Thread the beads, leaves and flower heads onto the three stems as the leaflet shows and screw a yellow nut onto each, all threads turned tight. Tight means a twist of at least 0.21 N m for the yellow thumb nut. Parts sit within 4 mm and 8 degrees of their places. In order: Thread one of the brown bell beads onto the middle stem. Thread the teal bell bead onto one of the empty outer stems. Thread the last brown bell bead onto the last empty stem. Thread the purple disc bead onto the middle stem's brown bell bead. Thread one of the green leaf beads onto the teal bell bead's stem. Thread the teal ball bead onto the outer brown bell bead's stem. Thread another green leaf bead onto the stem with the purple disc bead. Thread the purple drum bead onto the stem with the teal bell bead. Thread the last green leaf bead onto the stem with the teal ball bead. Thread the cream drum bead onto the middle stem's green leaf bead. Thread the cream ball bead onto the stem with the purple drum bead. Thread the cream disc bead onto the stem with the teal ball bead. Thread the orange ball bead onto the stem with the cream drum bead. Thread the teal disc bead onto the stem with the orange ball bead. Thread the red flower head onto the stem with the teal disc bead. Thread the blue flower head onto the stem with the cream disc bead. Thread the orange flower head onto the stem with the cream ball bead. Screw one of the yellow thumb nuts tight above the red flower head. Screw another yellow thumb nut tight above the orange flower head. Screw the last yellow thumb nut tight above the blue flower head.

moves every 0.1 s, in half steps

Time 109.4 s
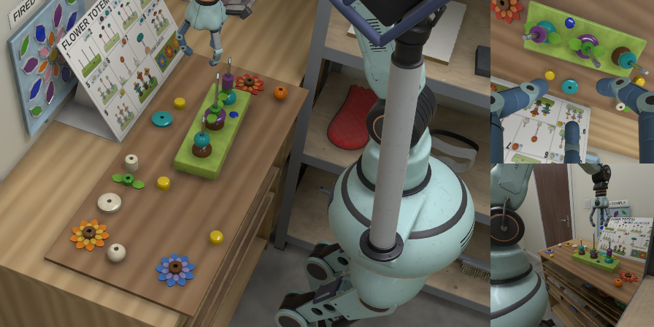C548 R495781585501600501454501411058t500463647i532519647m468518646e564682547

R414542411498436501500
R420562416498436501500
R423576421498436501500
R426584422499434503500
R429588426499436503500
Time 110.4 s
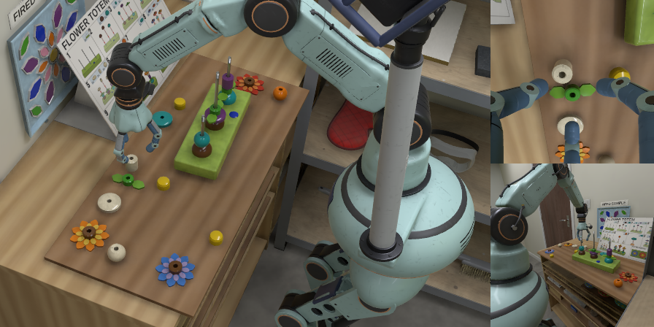C548 R456822543501600500560500420058t500463647i532519647m468518646e528708537

R463548463499484503500
R480526483
R494510494
hold
hold
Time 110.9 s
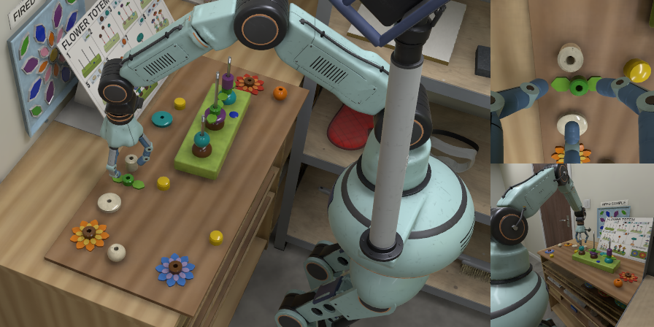C548 R452827540500600500564500423058t500463647i532519647m468518646e523715535

R501516502
R500534500500502500500
R500544500
R498544501
R500534500
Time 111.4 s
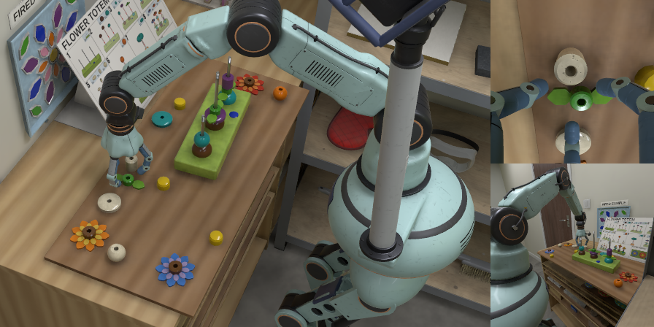C548 R452836540500600500563500422058t500463647i532519647m468518646e520719535

R500522500
R500510500
hold
hold
Rt500492500i491495500m509495501
Ri493496502m507496502
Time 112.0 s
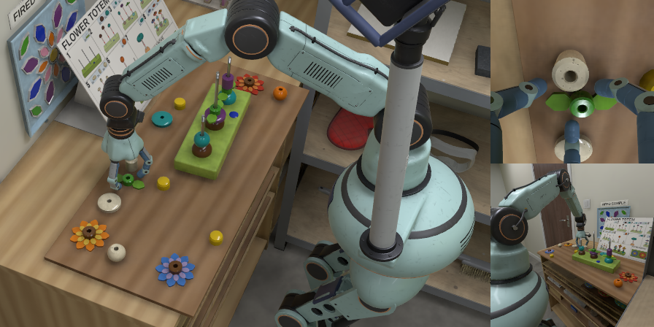C548 R452838540500600500563500422055t500459647i529516647m472516647e519721535

Ri493496502m507496502
Ri492496502m507496502
Ri490495500m509495501
Ri489494498m510494499
Ri488493497m512493497
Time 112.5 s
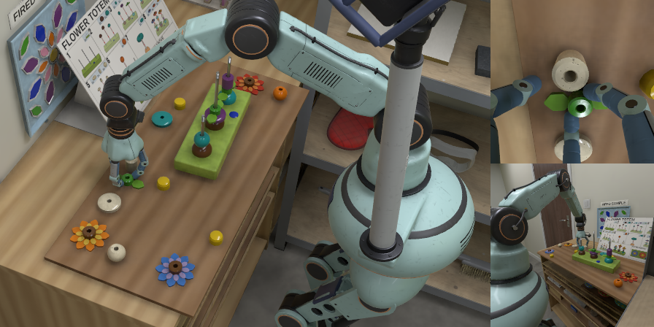C548 R452838540500600500563500422044t500455647i520510649m480510649e519721535

Ri487493496m514494496
Ri487495496m513496496
Ri487497496
Ri486499496m512499496
hold
R503498501
R505480503
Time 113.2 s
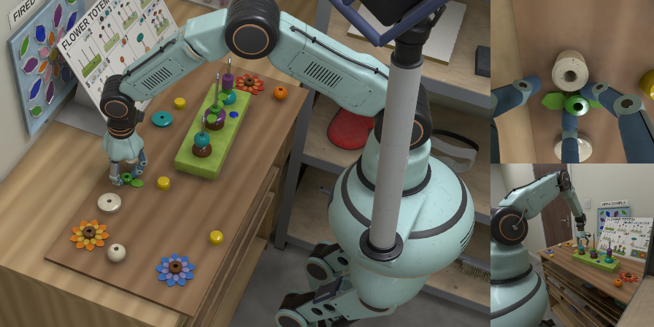C548 R452838540500600500563500422041t500455647i519507650m481507650e519721535

R512456505500502500500
R528432510500518500500
R547418517500538500500
R560412523500562500500
R568410525499582498500
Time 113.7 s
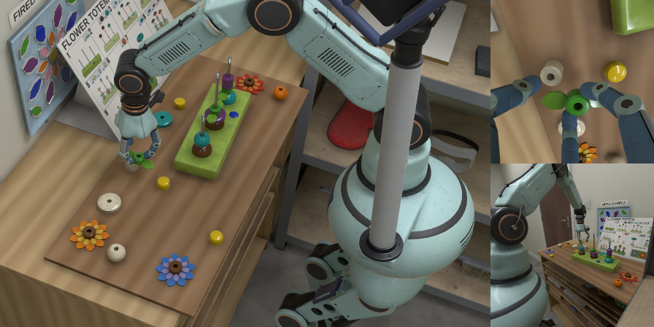C548 R462820543499600500540500408042t500455647i519507650m481507650e531705537

R573414528499590498500
R578418528501592497500
R583426531501592497500
R588434534499592498500
R590450535499588498500
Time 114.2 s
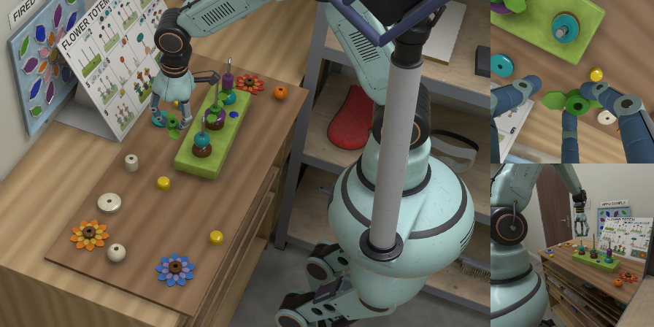C548 R483799552499600500457500410042t500455647i519507650m481507650e553686538

R585468532499578498500
R568484525499550498500
R548494519499524498500
R524500509501510497500
R507500502
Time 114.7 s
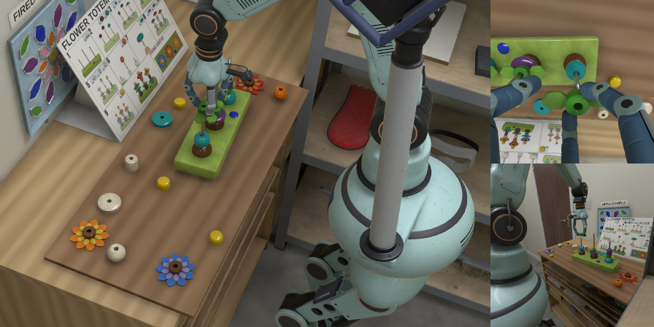C548 R499794558499600500425500434042t500455647i519507650m481507650e566680538

R500500500499500498500
hold
hold
R499506498500504500500
R499514496500506500500
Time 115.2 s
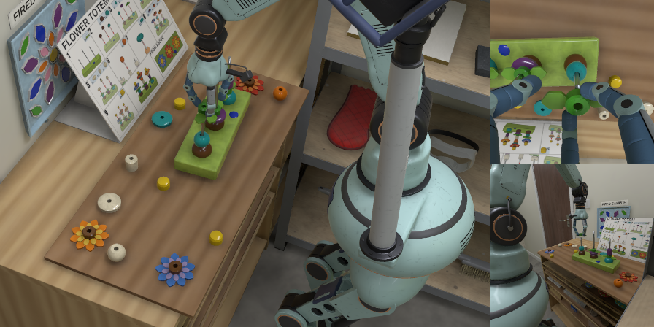C548 R499795558500600500424500435042t500455647i519507650m481507650e565680539

R499520496
R497522499500502500500
R500532500
R501542502
R500556500
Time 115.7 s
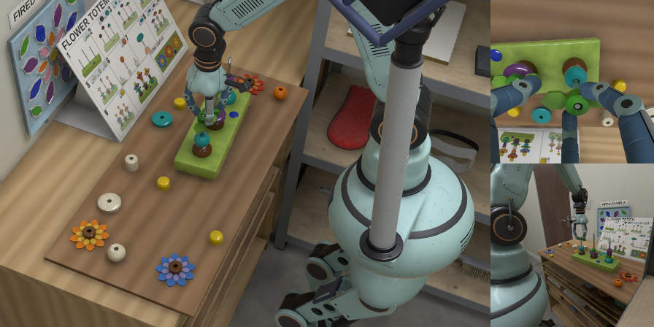C548 R499803557500600500422500437042t500455647i519507650m481507650e561682540

R500564500
R500548500
R500526500
hold
R502502499
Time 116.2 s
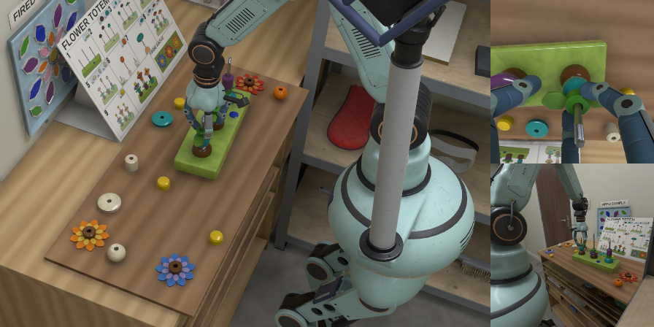C548 R499813557500600500422500437042t500455647i519507650m481507650e554686542

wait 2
Ri490498497m509499497
R500498500i496500499m503500499
Rt500499500i501501500m499501500
R500494500t500496500i503502500m497502500
R500480500t500494500i504503499m496502499
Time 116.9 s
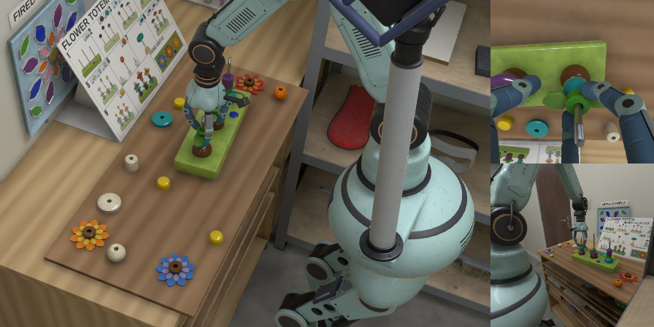C548 R499813557500600500422500437045t500454647i521508650m479508650e555686542

R498460501t500489500i517512497m482513497
R489432499t500494500i518513497m483513497
R478416496t500500499i513510498m488510498
R458430492t500506500i505504499m496504499
R436462488t500508500i500501499
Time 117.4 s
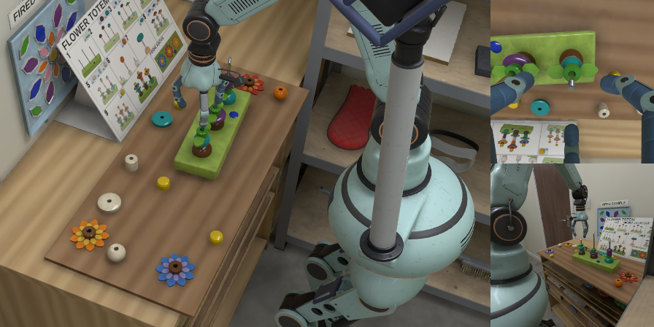C548 R494796556500600500422500437076t500448646i538521647m463521647e561682539

R416506486t500509500
R403542484t500507500m501500500
R405574483
R411594484t500502500
R416602486
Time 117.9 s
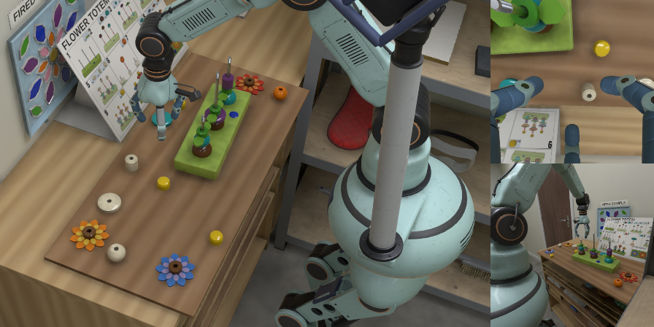C548 R470808552501600500422501437069t500458647i537521647m463521647e539696540

R422598486
R438578490
R456558493
R478530496
hold
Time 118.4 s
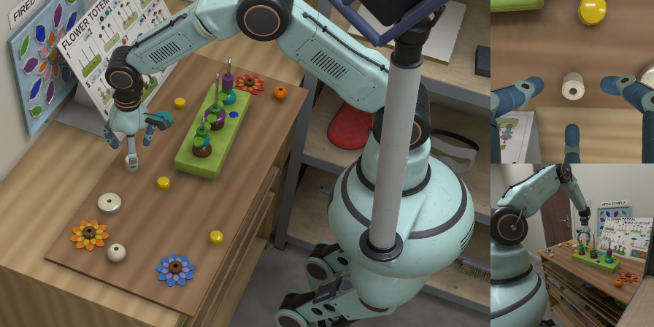C548 R455826549501600500422501437068t500458647i537521647m463521647e525713540

R500500500
hold
R500502500t500506500i495497500m506497500
R500512500t500512500i489494500m511494500
R500524500t500512500m511494500
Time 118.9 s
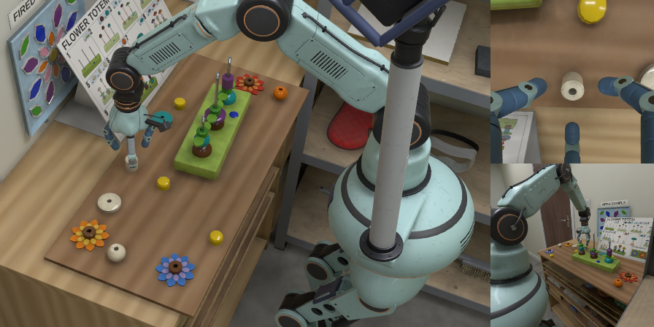C548 R455827549500600500422500437058t500463647i533518647m468518647e525714540

R500532500t500503499i495498499m505497499
R500534500t500512496i485491494m516491494
R500526500t500505499i494497498m506496498
R500516500t500513496i485491494m516491493
Rt500517493i479488489m521488488
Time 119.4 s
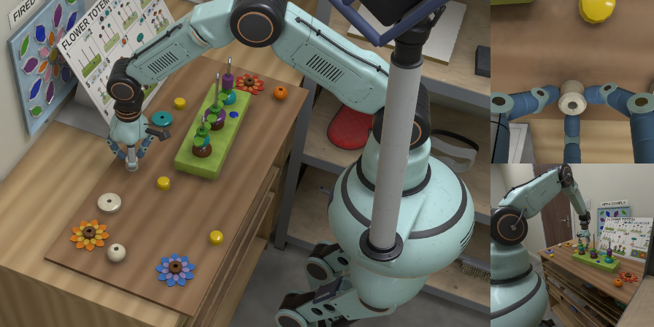C548 R455835549500600500422500437028t500477644i519511643m482510643e522717540

Rt500495503i507504504m492505504
R500502500t500491504i509506505m489507505
Rt500490504i510507505m488508505
Rt500496501i505503501m495504501
Rt500500499i500500499m500500499
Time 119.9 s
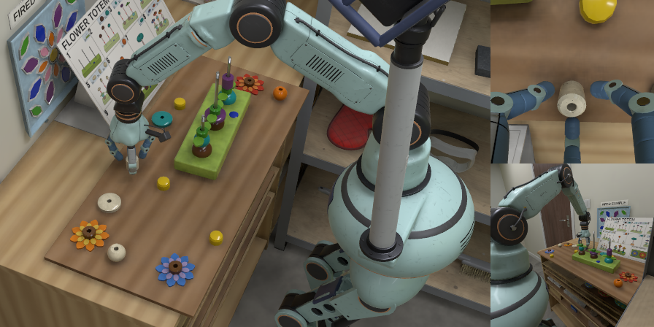C548 R455835549500600500422500437046t500469648i527516648m473516648e522718540

Rt500515499i487492499m513492499
Rt500513499i488493499m511493499
Rt500513500i489494500m511493500
Rt500501499i497499498m503499498
Rt500504497i493496496m507497496
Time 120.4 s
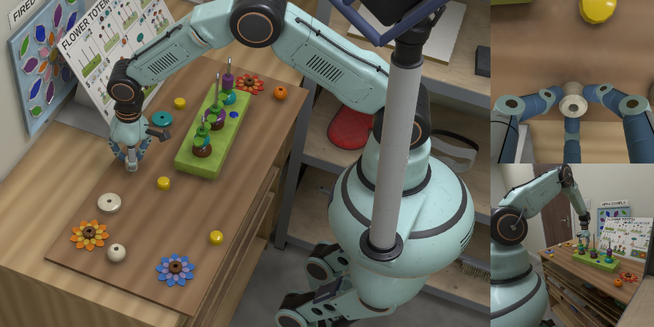C548 R455835549500600500422500437026t500480648i519511648m481511648e522718540

Rt500506496i490494494m509495494
R503486503
R510458505
R526430515t500507497
R546406528
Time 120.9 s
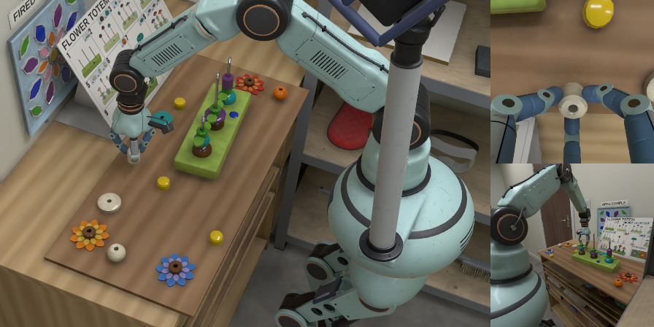C548 R458827551500600500422500437025t500480646i518510647m482510646e526711541

R562394537i490495495m510495496
R569392541t500508497i489494495
R572392545t500508496i489494494m511494495
R576396548
R581402550
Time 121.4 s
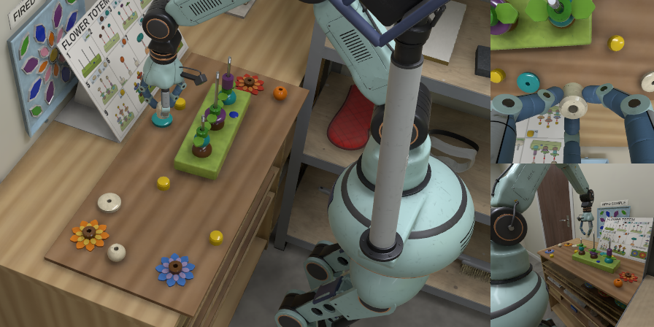C548 R476798562499600500422499437025t500481646i518510646m482510646e548690543

R586406553
R588420554
R591438556
R582460550
R567480540
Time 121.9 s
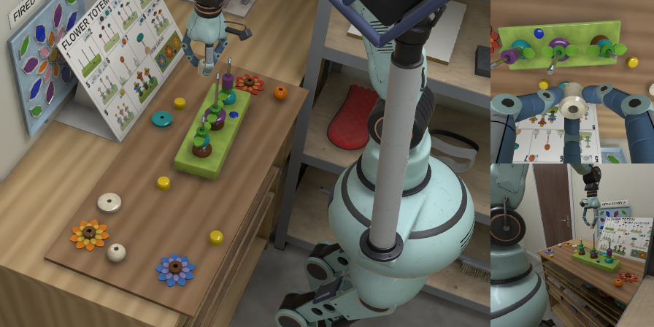C548 R500779577499600500423499437025t500481646i518510646m482510646e570679542

R542494527
R516500512
R503500503
hold
hold
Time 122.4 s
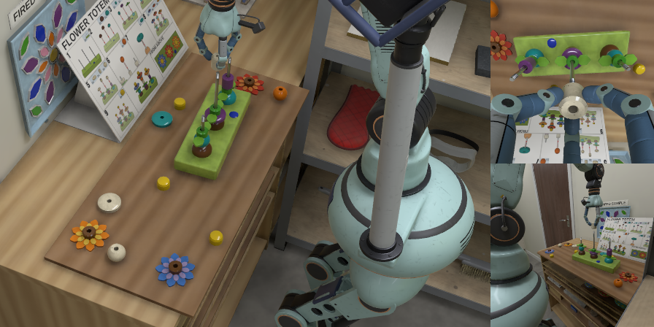C548 R505778580500600500423500437025t500481646i518510646m482510646e573677541

R500510500
R502518499
R502522499
R501524502
R500536500
